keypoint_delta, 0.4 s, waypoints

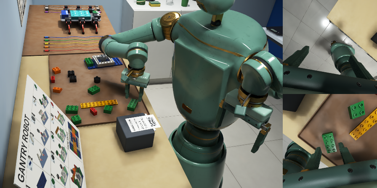R 31 687 967, 0 100 0, -96 0 28, 48. L 313 506 565, 0 100 0, -65 0 76, 110. Base. Camera 1563, 5 57 82, 100 -9 0

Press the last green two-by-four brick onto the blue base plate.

R498515500502500499501501497 L500500500 B500500500
